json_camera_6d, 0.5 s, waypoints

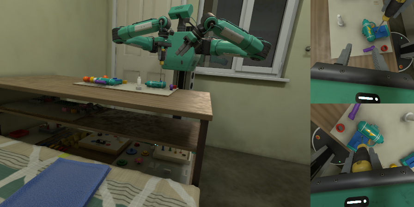R 44 -294 1091, -6 98 21, -77 9 -63, 32. L 138 -281 944, -62 60 50, 52 -16 84, 50. Camera 921, 8 -97 -23
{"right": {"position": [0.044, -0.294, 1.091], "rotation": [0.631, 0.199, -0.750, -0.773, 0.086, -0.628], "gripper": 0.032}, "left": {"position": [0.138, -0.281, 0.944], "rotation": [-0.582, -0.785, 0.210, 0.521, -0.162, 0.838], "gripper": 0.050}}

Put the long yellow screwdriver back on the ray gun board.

{"right": {"position": [-0.041, -0.310, 1.074], "rotation": [0.693, -0.334, -0.639, -0.621, 0.174, -0.764], "gripper": 0.023}, "left": {"position": [0.014, -0.319, 1.013], "rotation": [-0.583, -0.784, 0.212, 0.521, -0.161, 0.838], "gripper": 0.050}}
